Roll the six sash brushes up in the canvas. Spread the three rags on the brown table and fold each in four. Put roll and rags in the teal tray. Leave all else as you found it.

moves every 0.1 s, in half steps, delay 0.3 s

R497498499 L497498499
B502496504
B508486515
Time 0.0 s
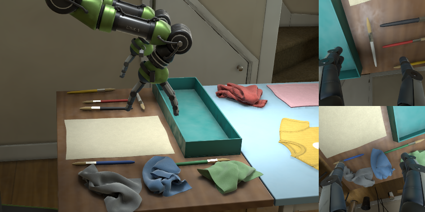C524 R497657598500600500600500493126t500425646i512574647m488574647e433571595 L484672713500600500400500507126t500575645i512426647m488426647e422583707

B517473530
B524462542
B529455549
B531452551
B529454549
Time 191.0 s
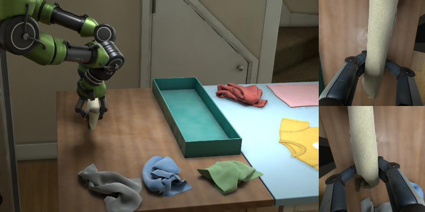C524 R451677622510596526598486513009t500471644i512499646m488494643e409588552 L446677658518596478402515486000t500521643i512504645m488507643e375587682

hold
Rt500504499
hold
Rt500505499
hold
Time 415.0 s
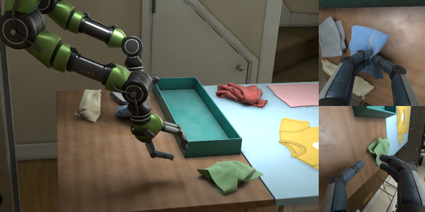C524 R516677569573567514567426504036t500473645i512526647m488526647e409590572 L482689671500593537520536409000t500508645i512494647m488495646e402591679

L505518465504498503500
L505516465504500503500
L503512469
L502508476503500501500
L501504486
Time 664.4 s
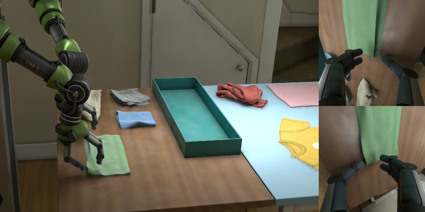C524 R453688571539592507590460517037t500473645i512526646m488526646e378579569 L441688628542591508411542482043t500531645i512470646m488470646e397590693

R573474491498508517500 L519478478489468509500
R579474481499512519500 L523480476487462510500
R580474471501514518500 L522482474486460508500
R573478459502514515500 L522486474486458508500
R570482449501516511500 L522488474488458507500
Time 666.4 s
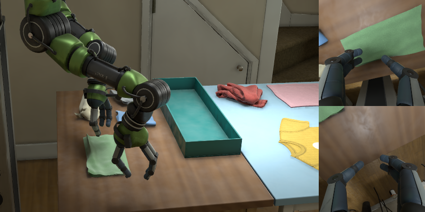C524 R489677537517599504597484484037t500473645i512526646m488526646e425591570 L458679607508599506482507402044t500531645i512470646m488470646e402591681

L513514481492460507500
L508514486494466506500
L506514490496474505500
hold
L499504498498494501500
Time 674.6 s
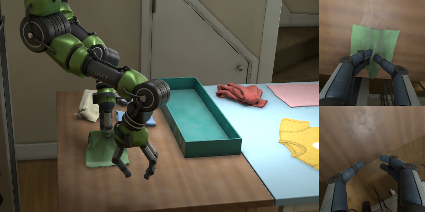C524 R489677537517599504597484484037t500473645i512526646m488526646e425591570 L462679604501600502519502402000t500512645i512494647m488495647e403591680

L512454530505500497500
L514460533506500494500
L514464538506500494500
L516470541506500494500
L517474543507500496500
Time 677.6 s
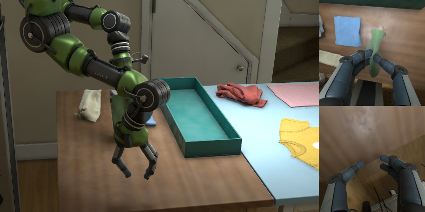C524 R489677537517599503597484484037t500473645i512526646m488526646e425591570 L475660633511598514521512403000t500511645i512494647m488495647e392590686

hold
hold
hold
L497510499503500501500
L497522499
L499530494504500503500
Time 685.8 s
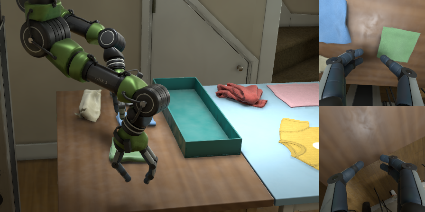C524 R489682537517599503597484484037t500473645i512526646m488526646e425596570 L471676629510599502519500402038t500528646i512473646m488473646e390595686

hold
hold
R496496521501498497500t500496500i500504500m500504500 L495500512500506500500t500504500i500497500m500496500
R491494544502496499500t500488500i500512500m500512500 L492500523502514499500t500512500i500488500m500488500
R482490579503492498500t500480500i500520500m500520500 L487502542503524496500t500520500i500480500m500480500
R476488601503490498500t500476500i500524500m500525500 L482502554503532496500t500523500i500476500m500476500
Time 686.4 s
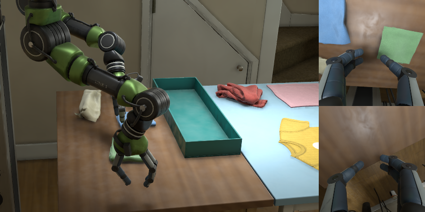C524 R489683538517598504597484485038t500472645i512527646m488527646e424597570 L471677630510599502518500402040t500529646i512472646m488472646e390596686

R471488615504490500500i500518500 L479502565504538495500t500517500
R467490617504490500500 L478500567504538495500
R467490617506490499500 L477502568504538495500
R465492616506492499500 L477502568504538495500
R465494616507492501500t500499500 L475504569504538495500
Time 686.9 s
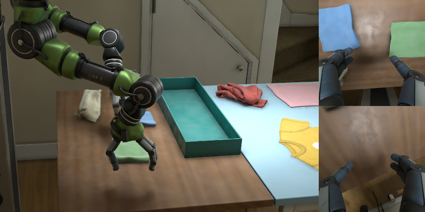C524 R485681557517598506598484490090t500446646i512553647m488553647e415597573 L468678640513599502497502400090t500554646i512447647m488447647e385595686

R463494617505492502500 L476504571504538495500
R463494617507492501500 L472504573504538495500
R460496617507494501500 L473504575504538495500
R460496617508494502500 L472504576506538494500
R460496617506494503500 L472504576506538494500
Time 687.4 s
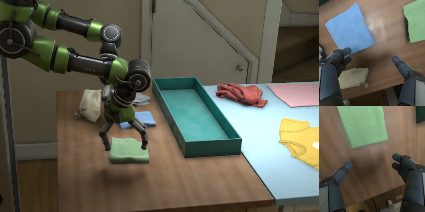C524 R477680586516598510599484497094t500444646i512555647m488555646e404595566 L462678657518598499465505406094t500556646i512445647m488445646e378593680

R460498617506494503500 L470504577505538497500
R460498617506494503500 L471504578505538497500
R460498617506494503500 L469506579505538497500
R458500618506494503500 L469506579504538495500
R458500618506494503500 L467506580504538495500
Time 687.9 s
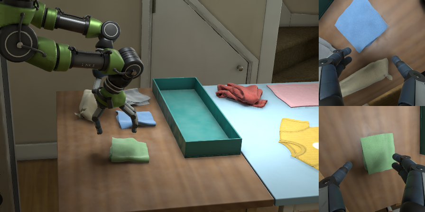C524 R468679612514598514599485500094t500444646i512555647m488555646e409595559 L456679674521598495440509421094t500556646i512445647m488445646e377593671

R457502616506494503500 L466506579503538496500
R457502616506496503500 L464508578503538498500
R456502617506496503500 L465508577503540498500
R455504615506496503500 L466508579503540498500
R455504615506494503500 L465508577502538499500
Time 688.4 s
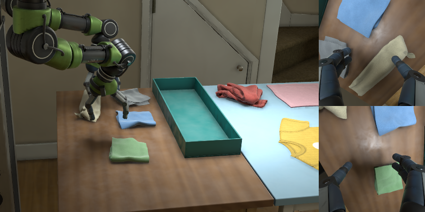C524 R459679635512598517599487504094t500444646i512555647m488555646e418597561 L449680690523597490421512440094t500556646i512445647m488445646e381593665

R452506614 L463510573500538500500
R452508614506496503500 L463510569501538502500
R448514612506496503500 L465512564501540502500
R448518607506496503500 L466514558500538504500
R452520587505496502500 L473512543498532505500
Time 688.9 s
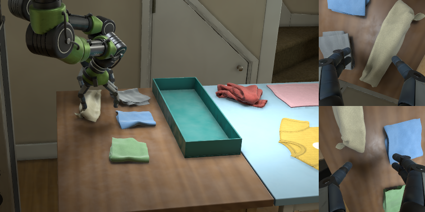C524 R448681663510597521599488507094t500444646i512555647m488555646e429597577 L440683708520596482406514468094t500556646i512445647m488445646e392595664

R461520561 L479510528498524505500
R476514532 L488506511500514504500
R490506510503500501500
hold
L499498498
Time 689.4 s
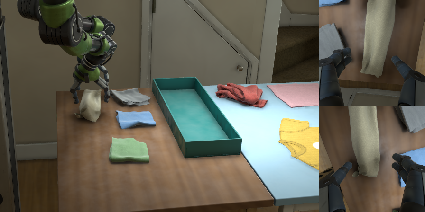C524 R438685681508597524599489509094t500444646i512555647m488555646e431594593 L435685717513596476401511490094t500556646i512445647m488445646e397597668

hold
hold
R498500501
hold
L501500497
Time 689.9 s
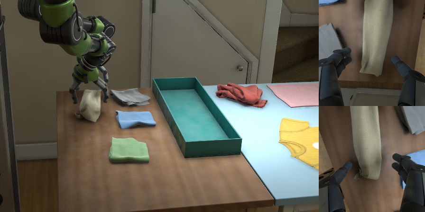C524 R438686681508597525599490509094t500444646i512555647m488555646e431594593 L435685717512596477401510490094t500556646i512445647m488445646e397597668

hold
hold
hold
R499506498 L499504498
R499514498499500503500 L498514497499500503500
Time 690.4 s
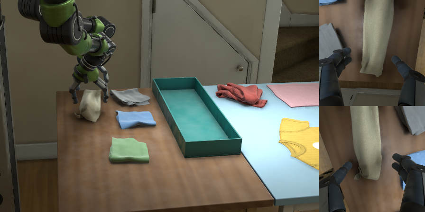C524 R438686681508597525599490509094t500444646i512555647m488555646e431594593 L435686716512596477401510490094t500556646i512445647m488445646e397597668

R499526498500500504500 L498526497500500504500
R499534498499500507500 L499534498499500507500
R499538498499500507500 L499538498499500507500
R498538497499500507500 L497538499499500507500
R498532497501500506500 L496532497
R498524497500500504500 L498524497500500504500
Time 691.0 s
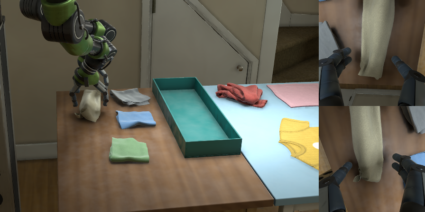C524 R438691681505597524599493509094t500444646i512555647m488555646e433593597 L435691716509597476401507490094t500556646i512445647m488445646e399597671

R499512498 L498512497
hold
hold
hold
hold
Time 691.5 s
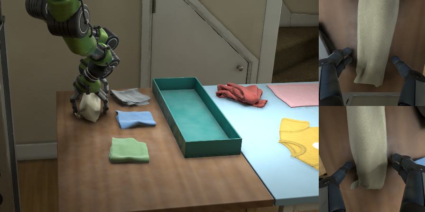C524 R438697681501597524600496509094t500444646i512555647m488555646e435591602 L434697716506597476401503490094t500556646i512445647m488445646e402597674

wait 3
Rt500505500i500495500m500495500 Lt500496500i500505500m500506500
R497500499
Rt500505500i500495500m500495500 Lt500496500i500505500m500506500
Rt500505500i500495500m500494500 Lt500496500i500505500m500506500
Rt500505500i500495500m500495500 L498498497501500497500t500496500i500505500m500506500
R498500497501500497500t500505500i500495500m500495500 Lt500496500i500505500m500505500
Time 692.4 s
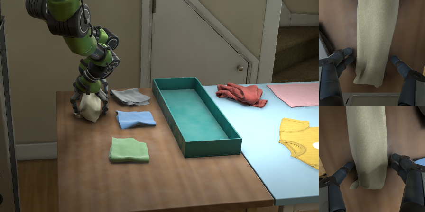C524 R438697681501597524600496509086t500448646i512551647m488551646e435591602 L434697716506597476401503490086t500553646i512449646m488450646e402597674

Rt500505500i500495500m500495500 Lt500496500i500505500m500505500
Rt500505500i500495500m500495500 Lt500496500i500505500m500505500
Rt500505500i500495500m500495500 L499500498t500496500i500505500m500505500
Rt500505500i500495500m500495500 Lt500496500i500505500m500505500
R501500497501500497500t500505500i500495500m500495500 L499500498501500497500t500495500i500505500m500505500
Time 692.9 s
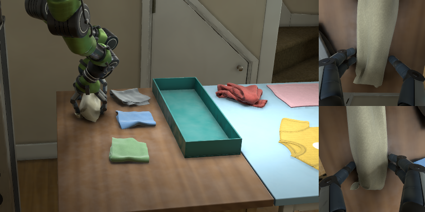C524 R438697681502597524599496509072t500454645i512544647m488544646e435591602 L434697716507597476401504490073t500547646i512456646m488457646e401597674

Rt500505500i500495500m500495500 Li500505500m500505500
R499500498t500505500i500495500m500495500 L499498498t500495500i500505500m500505500
Rt500505500i500495500m500495500 Lt500495500i500505500m500505500
R499500498501500497500t500505500i500495500m500495500 Lt500495500i500505500m500505500
Rt500505500i500495500m500495500 L499500498499500498500t500495500i500505500m500505500
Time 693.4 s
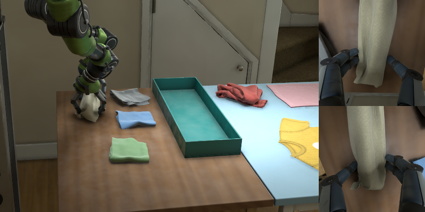C524 R438697681503597525599495509060t500460645i512537647m488537646e434592601 L434697716507597476401505490061t500542646i512463646m488464646e401597673

Rt500505500i500495500m500495500 Lt500495500i500505500m500505500
Rt500505500i500495500m500495500 L499500498501500497500t500495500i500505500m500505500
R499500498499500498500t500505500i500499500m500495500 Lt500495500i500505500m500505500
Rt500501500m500495500 Lt500500499i500505500m500499500
R499502498499500498500m500495500 L499500498501500497500i500505500
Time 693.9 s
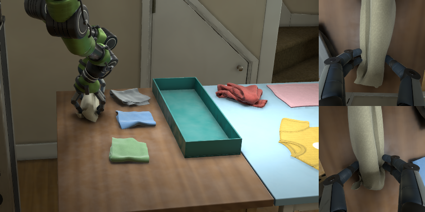C524 R438697681504597525599494509049t500464646i512531647m488531647e434592601 L434697716508597476401506490049t500536646i512470647m488470647e401597673

Rm500494500 Li500505500
R498502497501500497500t500501500 Lt500497500i500502500m500503500
Rm500494500 Lt500493500i500503499m500506499
R496502497t500501500m500493499
Rm500493499 L499500498501500497500t500494499i500504499m500504499
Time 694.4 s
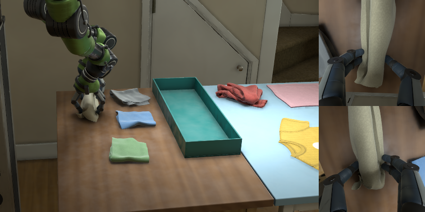C524 R438697681505597524599493509049t500464646i512531647m488528647e434592601 L434697716510597477401507490047t500537645i512475647m488470647e400597673

Rt500503500i500498500m500496499 Lt500494499i500504499m500504499
Rt500507499i500494499m500493498
Rt500512498i500491498m500490497 Li500504499
Rt500512497i500491498m500489497 Lm500504500
Rt500509498m500492498
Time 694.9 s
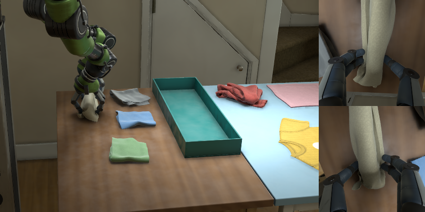C524 R438696681506597525599492509048t500464646i512531647m488527648e434592600 L434697716510597477401508490039t500532645i512477646m488475646e400597672

Rt500503500i500495500m500495500
Lt500496500m500505499
Rt500501500i500496500m500497500 Li500503500
Rt500503500
Ri500496500 Lt500495499
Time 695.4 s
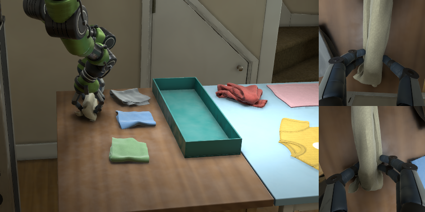C524 R438697681506597525599491509033t500472644i512525646m488520646e434592600 L434696716511597477401509490038t500531645i512478646m488474647e400597672

Rm500497500 Li500503499m500506499
Rt500503500i500495500m500496500 Lt500496499i500503499
Rm500496499 Lt500497500i500503500
Rt500504499i500495499m500496499 Lt500497500i500503500m500503500
Rt500504499i500496499m500496499 Lt500496500i500504500m500504500
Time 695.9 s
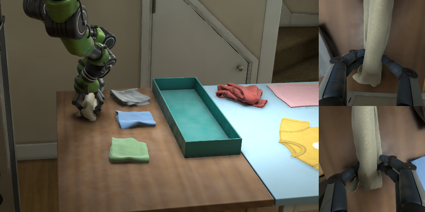C524 R438697681506597525599491509031t500473645i512524646m488518646e434592600 L434697716511597477401509490032t500528644i512480646m488478646e400597672

Lm500505499
Rt500502500i500498500 Lt500495499i500504499m500506499
Lt500494499i500505499
Rt500502500i500498500m500498500 Lm500506499
Lt500493498i500505499m500507498
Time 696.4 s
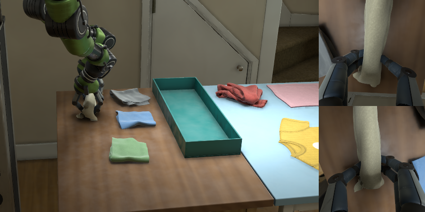C524 R438697681506597525599492509023t500476644i512519645m488514645e434592601 L434697716511597477401509490027t500526645i512483646m488480646e400597672

Lt500492498i500506499m500509498
Rt500502500i500498500m500497500 Lt500491498i500507498m500509497
hold
Rt500503500i500497500 Lm500510497
Rm500498499 Lt500493498i500507498m500509498
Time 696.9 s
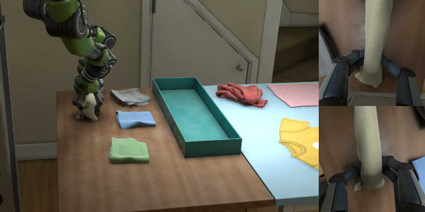C524 R438697681506597525599492509022t500477644i512519646m488514646e434592601 L434696716511597477401509490024t500523644i512485646m488480646e400597672

Rt500503499i500497499m500498499
Rt500503499m500497499
Ri500497499
hold
hold
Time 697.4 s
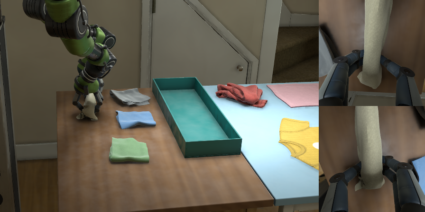C524 R438697681506597525599492509020t500478645i512518646m488512646e434592601 L434696716511597477401509490021t500521644i512485646m488482646e400597672

hold
hold
hold
R499496498 L496500497
R499490498501500497500 L498494497499500498500
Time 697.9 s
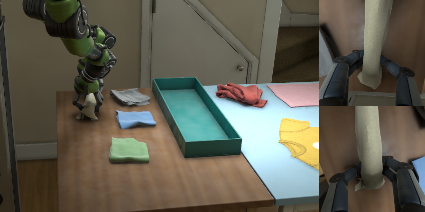C524 R438697681506597525599492509019t500478645i512518646m488511646e434592601 L434696716511597477401509490021t500521644i512485646m488482646e400597672

R499484498 L498488497
R499480498500500496500 L498482497501500497500t500493498
R499478498500500496500 L499478498500500496500t500492498i500508497
R501476497502500495500 L500476496500500496500t500496499i500506498m500502499
R501476497502500495500 L501476497502500495500
R501476497502498495500t500504499i500496499 L501478497
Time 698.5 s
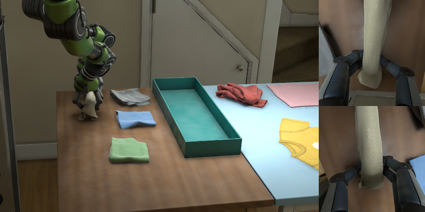C524 R438694681508597525599490509018t500479644i512517646m488511645e433593598 L434694716512597477401510490018t500521644i512485646m488486645e399597670

R501478497t500505499m500497499 L501478497502502495500
R503478496500500496500t500506499i500495499m500496499 L503476496t500495499m500502500
R503478496500500496500t500506498i500494498 L503476496500500496500m500503500
R503476496502500495500t500507498i500492498m500495499 L503478496500500496500t500493498i500507498m500503499
R503476496502500495500t500507498 L503478496501500493500t500492498i500508498m500504499
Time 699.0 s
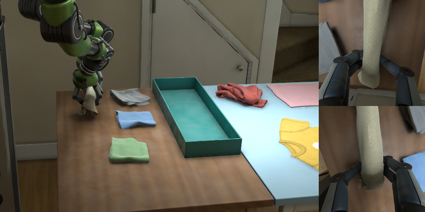C524 R438690681511596525599486510017t500480644i512517646m488510645e431594594 L435690716515596477401513491018t500521644i512485646m488487645e397597668

R503478496502500495500m500495498 L503478496i500509497m500505498
R501482497500500496500t500506498i500493498m500495498 L501480497502500495500t500492497
R501486497 L500486496i500509497
R501492497501500497500 Lt500494498i500507498m500503499
R499496498t500505499m500496499 L499496498m500502500
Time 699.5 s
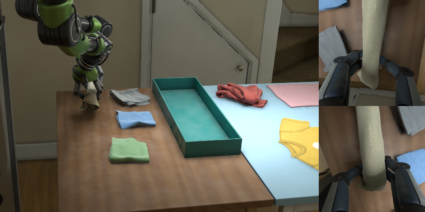C524 R439684681515596526598482509008t500485643i512513645m488506645e430595590 L436684716519595477402518491014t500519644i512486646m488489645e395596665

hold
Ri500496499 Lm500503500
Rt500506498i500495499m500496499 L499498498t500495499
Li500506498m500503499
Rm500495499
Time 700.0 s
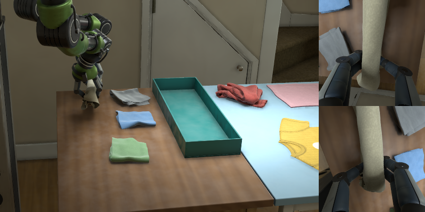C524 R439683680516595526598481509005t500485644i512511645m488505644e430595589 L436683715520595478402519491007t500515643i512491645m488491644e395596664

Rt500506498i500495498 Lt500495499m500503499
Rm500495498
Rt500507498 Lt500494498m500504499
Li500507498
Rm500495498
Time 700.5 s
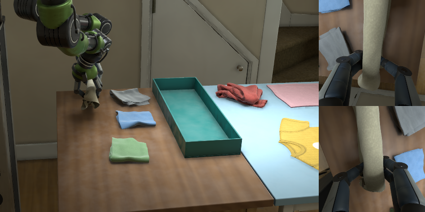C524 R439683681516595526598481509004t500486644i512510645m488505645e430595589 L436683715520595478402519491007t500515643i512491645m488492645e395596664

Ri500495498
Rm500494498
hold
hold
hold
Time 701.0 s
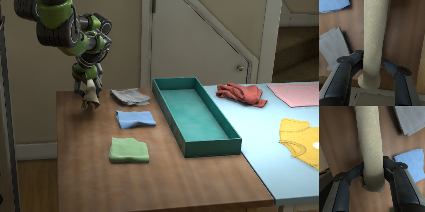C524 R439683681516595526598481509004t500486644i512509645m488505645e430595589 L436683715520595478402519491007t500515644i512491646m488492645e395596664

hold
hold
hold
hold
hold
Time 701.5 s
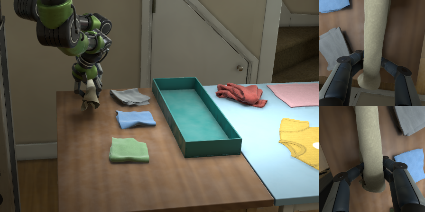C524 R439683681516595526598481509003t500486644i512509645m488504645e430595589 L436683715520595478402519491007t500515644i512491646m488492645e395596664

hold
hold
hold
hold
Rt500507498
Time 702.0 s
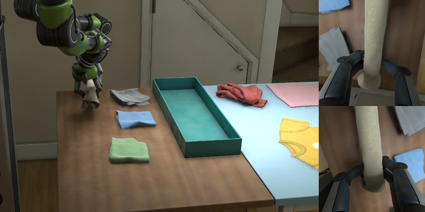C524 R439683681516595526598481509003t500486644i512509645m488504645e430595589 L436683715520595478402519491007t500515644i512491646m488492645e395596664

hold
Ri500495499
Rt500507497
Rm500494498
Ri500494498 Lt500493498
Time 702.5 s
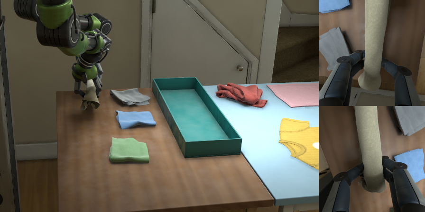C524 R439683681516595526598481509003t500487644i512509645m488504645e430595589 L436683715520595478402519491007t500515643i512491646m488492645e395596664

hold
hold
Li500508498
hold
Li500508497m500505498
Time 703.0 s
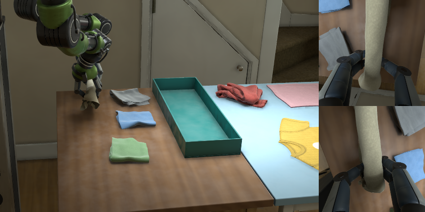C524 R439683681516595526598481509002t500487644i512508646m488504645e430595589 L436683715520595478402519491006t500515644i512491646m488492645e395596664

hold
hold
Rt500507498
hold
hold
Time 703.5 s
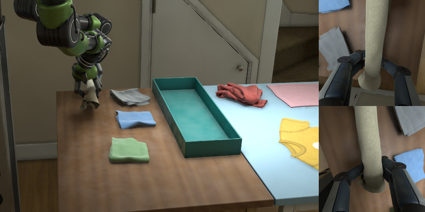C524 R439683681516595526598481509002t500487644i512508645m488503645e430595589 L436683715520595478402519491006t500515644i512491646m488492645e395596664

Rt500508497m500494498
hold
Rm500493497
hold
hold
